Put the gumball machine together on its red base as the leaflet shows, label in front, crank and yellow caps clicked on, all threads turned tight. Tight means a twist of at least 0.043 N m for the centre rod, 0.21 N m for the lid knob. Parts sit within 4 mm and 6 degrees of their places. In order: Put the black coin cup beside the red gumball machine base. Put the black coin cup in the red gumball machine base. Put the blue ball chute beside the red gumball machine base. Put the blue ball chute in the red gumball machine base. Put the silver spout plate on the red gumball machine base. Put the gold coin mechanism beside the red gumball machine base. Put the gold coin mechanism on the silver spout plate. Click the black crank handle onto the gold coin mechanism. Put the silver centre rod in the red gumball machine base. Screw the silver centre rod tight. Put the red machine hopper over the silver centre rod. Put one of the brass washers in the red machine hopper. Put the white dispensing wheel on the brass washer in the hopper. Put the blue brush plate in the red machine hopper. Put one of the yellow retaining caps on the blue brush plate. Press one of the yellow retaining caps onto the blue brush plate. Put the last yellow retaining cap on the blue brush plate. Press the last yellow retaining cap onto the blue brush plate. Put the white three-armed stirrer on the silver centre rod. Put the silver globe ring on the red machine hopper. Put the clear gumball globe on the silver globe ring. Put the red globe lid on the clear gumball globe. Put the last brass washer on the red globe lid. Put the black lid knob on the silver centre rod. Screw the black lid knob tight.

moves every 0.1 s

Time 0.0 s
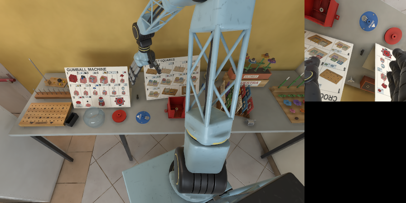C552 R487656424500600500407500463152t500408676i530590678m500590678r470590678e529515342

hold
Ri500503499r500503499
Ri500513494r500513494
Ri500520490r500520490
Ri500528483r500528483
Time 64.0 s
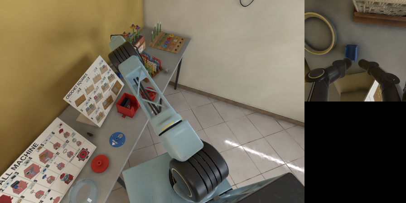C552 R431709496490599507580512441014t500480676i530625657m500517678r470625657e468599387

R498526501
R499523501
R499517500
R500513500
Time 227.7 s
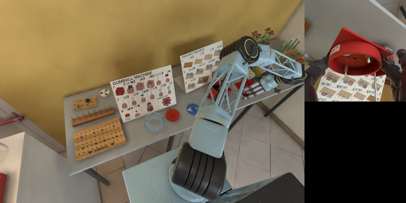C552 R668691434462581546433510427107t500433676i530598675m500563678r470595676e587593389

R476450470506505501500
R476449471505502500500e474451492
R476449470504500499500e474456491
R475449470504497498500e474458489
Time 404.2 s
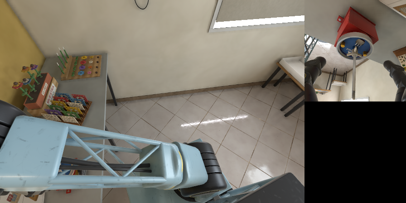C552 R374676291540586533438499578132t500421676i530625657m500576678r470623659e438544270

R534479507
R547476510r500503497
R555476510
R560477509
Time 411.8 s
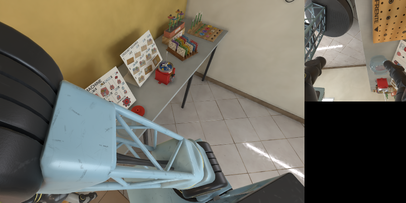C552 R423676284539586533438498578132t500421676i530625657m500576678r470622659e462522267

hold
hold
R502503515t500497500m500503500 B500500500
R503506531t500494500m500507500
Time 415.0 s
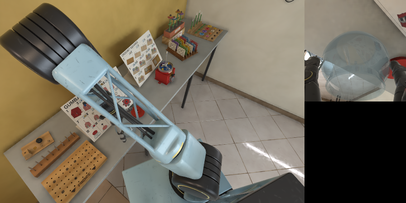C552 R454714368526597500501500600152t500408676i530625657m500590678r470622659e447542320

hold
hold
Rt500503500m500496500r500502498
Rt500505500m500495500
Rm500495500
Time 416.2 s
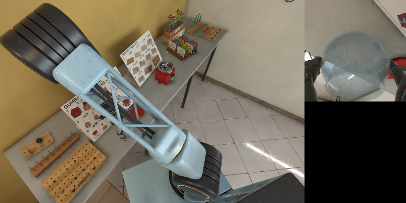C552 R453714368526597500501500600140t500418676i530625657m500582678r470621660e447542320

Rt500501501i500498502m500494501r500503497
Rt500504502i500494505m500489502r500499501
Rt500507502i500493506m500487502r500495504
Ri500493506r500492506
Rt500508501i500492506r500492506
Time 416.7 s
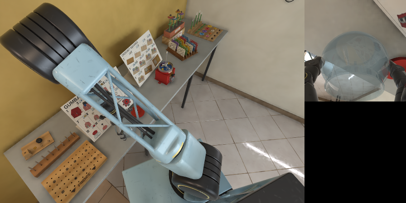C552 R453714368526597500501500600136t500419676i530619662m500578679r470616665e447542320

Ri500492506r500492506
Ri500492506r500492505
R500495500t500507502i500492505m500489502r500495503
R500486500
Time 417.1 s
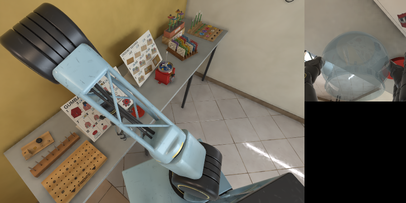C552 R454713368526597500501500600136t500419676i530609669m500578678r470606671e447542320

R501474503i500497502r500496502
R503462509i500495502
R509456520r500495503
R516456534i500497502r500496502
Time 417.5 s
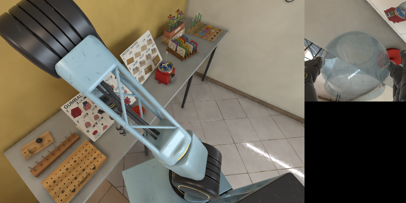C552 R455699372525597500501500600136t500419676i530602673m500578678r470602673e455532316

R523459545i500495502
R526462550
R527464551500498500500i500497501r500498501
R528466552500497500500i500497501r500497501
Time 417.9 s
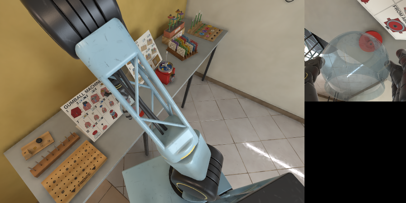C552 R465683391525597500500500600136t500419676i530597675m500578678r470599675e467526321

R528468553500497500500
R528468553501497499500
R528468553501496499500r500498501
R529468552501496500500e515500517
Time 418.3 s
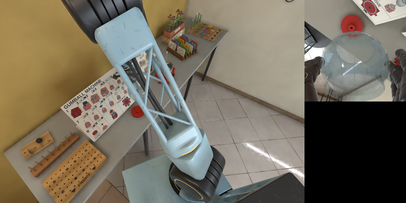C552 R477670413525597501495500600136t500419676i530595676m500578678r470596676e476524329

R529469553500496500500
R529470553500497500500
R529470553501497500500
R530471553501496500500
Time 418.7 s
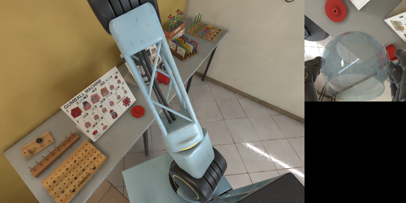C552 R489657435525597502490500599136t500419676i530595676m500578678r470595677e482525338

R531472554
R531474555501498500500
R531475555
R532476555
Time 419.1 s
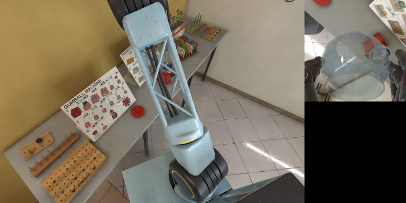C552 R502646457525597503486500599136t500419676i530595676m500578678r470595677e488530350

R533478555
R533481556
R534486556
R534495556
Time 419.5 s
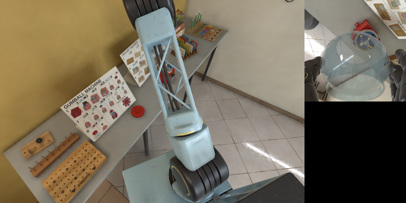C552 R516638480525597503486500599136t500419676i530595676m500578678r470595677e495540366

R529512547
R518534529
R507548512
R500552502e492518511
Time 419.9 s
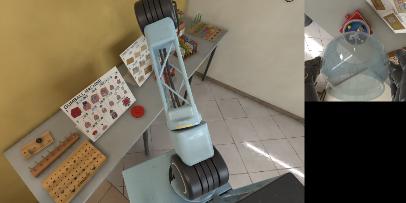C552 R524649493525597503486500599136t500419676i530595676m500578678r470595677e500553379

R500552500
R500551499
R499545499
R499538498
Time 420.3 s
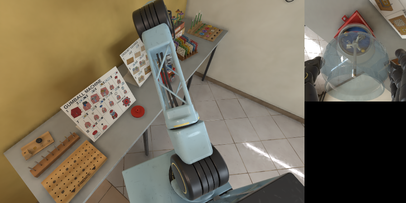C552 R524670494525597504486500599136t500419676i530595676m500578678r470595677e497561383

R499525499
R500511499
R500501500
hold
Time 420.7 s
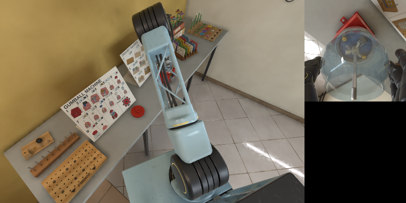C552 R524677493525597504486499599136t500419676i530595676m500578678r470595677e497563385

hold
R501506499
R501511498
R501512499
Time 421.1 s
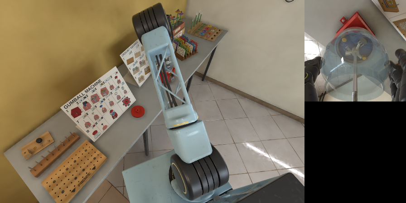C552 R524679493525597504486499599136t500419676i530595676m500578678r470595677e497564385

R500509500
hold
hold
hold
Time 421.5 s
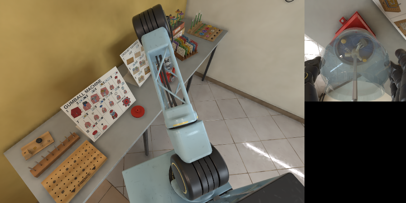C552 R525681493525597504486499599135t500419676i530595676m500578678r470595677e497565386

R498502499
R497502499
R498502498
R500502497
R502501498
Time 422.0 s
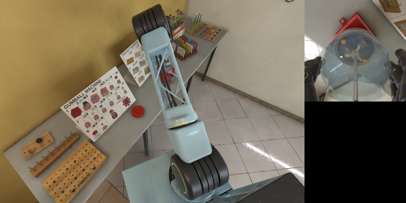C552 R524681493525597504486499599135t500420677i530595676m500579678r470595677e497565386

R502501499t500505501m500488503
R502501500
R502501502
R501501502
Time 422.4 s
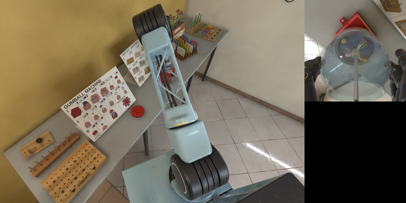C552 R525681493525597504486499599135t500420676i530595676m500578679r470595677e497565386

R499501502
R497499501
R497499500
R498499499
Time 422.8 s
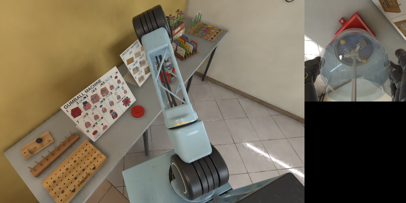C552 R524682494525597504486499599135t500419676i530595676m500577679r470595677e497566386

R499499498
R500499498
R502499499
hold
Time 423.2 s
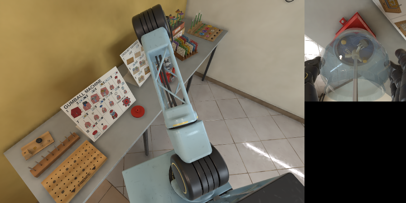C552 R524682493525597504486499599135t500419676i530595676m500577679r470595677e497565386

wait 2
Rt500505501m500492502
Rt500502501m500497501
Rt500499500m500501500
R500498500
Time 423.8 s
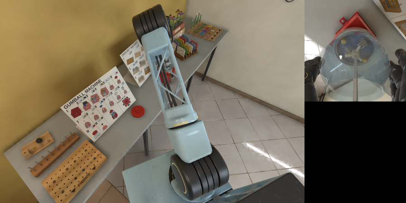C552 R524682493525597504486499599138t500418676i530595676m500579679r470595677e497565386

R500493500t500499500m500501500
R500487500t500499500
R500478500t500497500m500503500
R500470499t500493501i500510495m500508500r500510495
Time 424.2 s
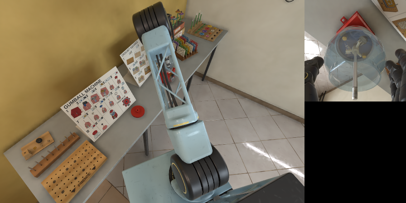C552 R524675493525597504486499599143t500415676i530595676m500582679r470595677e497563385

R500460500t500494500i500519489r500517491
R501455500t500496500i500520488m500505500r500521487
R501455500i500518488r500519487
R501462500i500511492e500488492
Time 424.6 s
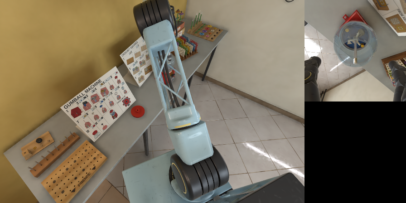C552 R525657493525597505486499599152t500410676i530618662m500589678r470619662e499555380

R500477500t500499500i500508494r500508493
R499492500r500504496
Ri500503498r500503497
Rr500505496
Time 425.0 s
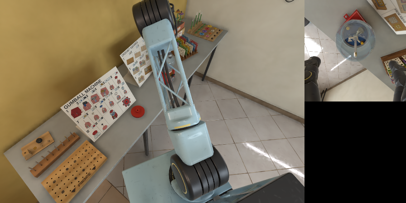C552 R524654493525597504486499599152t500409676i530624658m500589679r470621661e498554379

hold
Rr500503497
Rt500499500i500502498m500501500
Rm500502500
Rt500499500
Rt500499500
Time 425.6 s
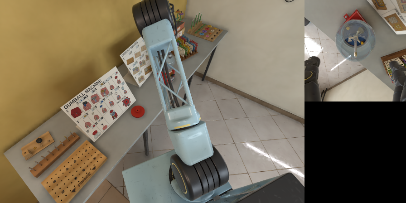C552 R524654493525597504486499599152t500407676i530623659m500591678r470624657e498554379

hold
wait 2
R493502495t500502500i500502498m500498500
R487505489t500506500m500495500
R482506485t500508500m500492500
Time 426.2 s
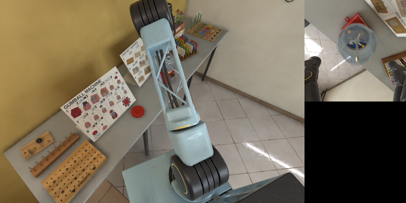C552 R521655490525597504486499599152t500411677i530622659m500587679r470624657e497553378

R482506484t500510499m500490499
R480508483t500510499m500490499
R477511480t500509499m500490499
R475512478t500507500m500490500
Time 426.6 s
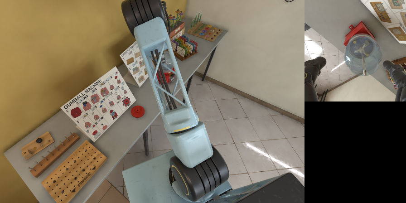C552 R512659483525597504486499599127t500423676i530622660m500573678r470624657e492550373

R476512477500501500500t500506500m500490500
R479514476500503501500t500506500m500489500
R480516474500505502500t500507500m500489500
R482517473501506503500t500508500m500489500
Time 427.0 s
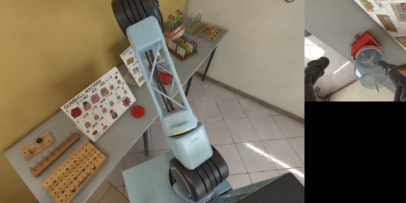C552 R503665473524597504491498600107t500430676i530622660m500560678r470624657e486546367

R483517472501506503500t500508500m500489500
R485517471501507503500t500509500m500488500
R485517471501507503500t500509500m500488496
R486517471501507503500t500509500m500488491
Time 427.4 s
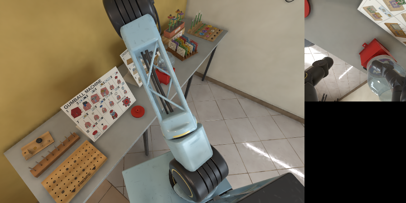C552 R497672461520598504501496600083t500439676i530622660m500545676r470624657e483542362

R486518471500507504500t500509500m500489486
R487520472500508504500t500509499m500490486
R487520472500508503500t500509499m500490491
R487519472500507503500t500509495m500497496
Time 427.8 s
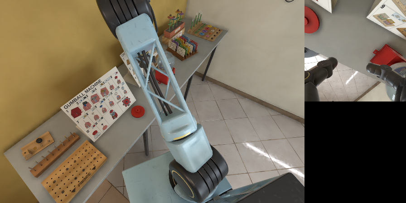C552 R491681450516599503512495599059t500449675i530622660m500532661r470624657e480540358

R488519472500507503500t500510490m500497499e492498491
R488520472500507503500t500511485
R488521472500508503500t500511486m500498500
R487521472500508503500t500510491
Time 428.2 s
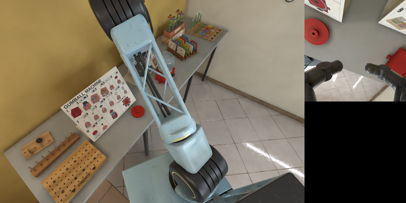C552 R486689438512599502523496597043t500464660i530622660m500530660r470624657e477539354

R489522472500508503500t500504501i500501499m500492497r500498502
R488522472500507504500t500495504i500503497m500499500r500501500
R488521472500507504500t500497499m500501500
R488520473500507503500t500501497
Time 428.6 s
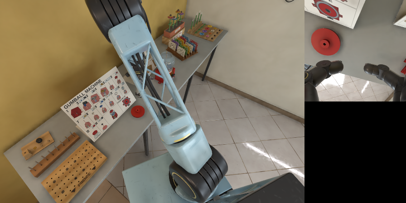C552 R481698427507600501534496594041t500464660i530621660m500528660r470625657e475539353

R488521473500507503500t500504497
R488521474500507503500
R490520475500507503500t500503500
R490518476500507503500i500505496
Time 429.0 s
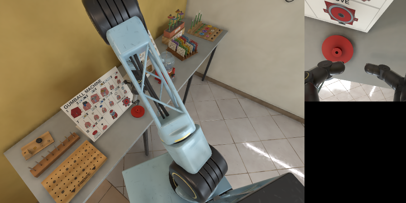C552 R476707416503600501543498590039t500467658i530621660m500529660r470624658e473540352

R490517477500506503500
R492516479499505502500i500503497
R494514482499504502500
R493512484
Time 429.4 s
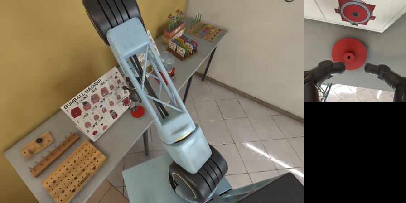C552 R473713408501600500549500587038t500468658i530625657m500529660r470624658e473541353

R494511486500502501500
R496507490
hold
hold
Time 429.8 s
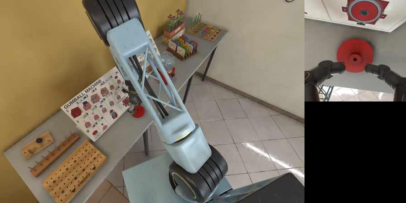C552 R471715405500600500550500586038t500468658i530625657m500529660r470624658e472542354

hold
R501513499
R501524499
R501527499
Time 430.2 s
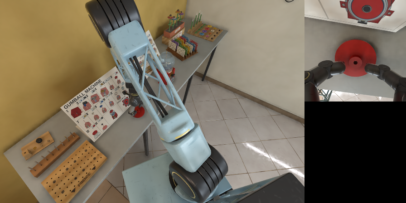C552 R471722404500600500550500586038t500468658i530625657m500529660r470624658e472545357

R501518501
R500509499
R501503500
hold
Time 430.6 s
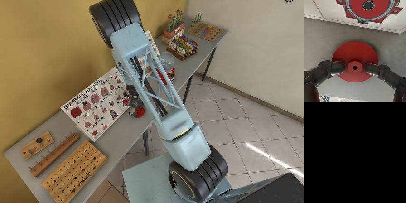C552 R471725405500600500550500587038t500468658i530625657m500529659r470624658e472549361

hold
Rt500503500m500497501
Rt500505500m500496501
Rm500496501
Rt500504500m500495500
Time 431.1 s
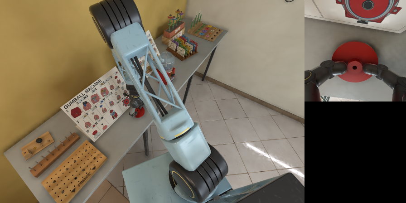C552 R471725405500600500550500587030t500472658i530625657m500525660r470624658e472549361

Rt500503500m500495500
R500500500t500498500m500495500
Rt500499499i500499501m500498499
Rt500503498i500494505m500494497r500497502
R500501499t500506497i500493506m500492496r500493506
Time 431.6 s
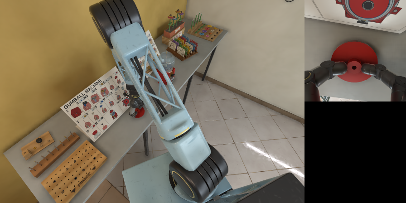C552 R471725405500600500550500587026t500472657i530622659m500522659r470621660e472549361

Rt500504499i500493506m500496498r500490508
Rt500504499i500492506m500496499r500492506
Ri500492506r500495504
R500501500i500492506r500498501
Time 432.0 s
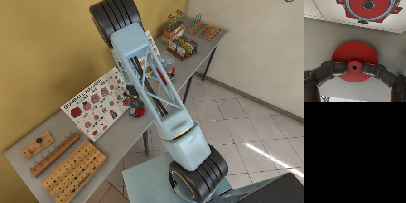C552 R471725405500600500550500587025t500473657i530613666m500522659r470609670e472549361

Ri500492505
Ri500492505m500494498r500499500
Rt500504499i500493504m500493498r500495503
Rt500505498i500492504m500492497r500493504
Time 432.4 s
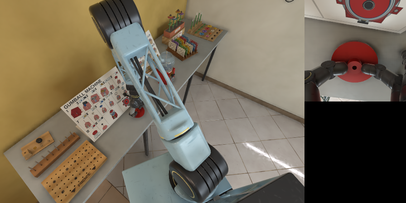C552 R471725405500600500550500587025t500473657i530605672m500522659r470606671e472549361

Rt500506498m500491496r500493504
Rt500507498i500494503m500490496
Rt500507497i500493503m500489495r500496502
Rr500496502
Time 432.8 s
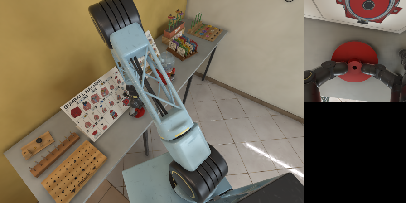C552 R471725405501600501550499587024t500474657i530600673m500521659r470602673e472549361

R501496500t500508497i500493503m500488495r500496502
R500488499r500496502
R501477501t500506498m500490496r500496502
R503465505t500504499i500498501m500493498r500496501
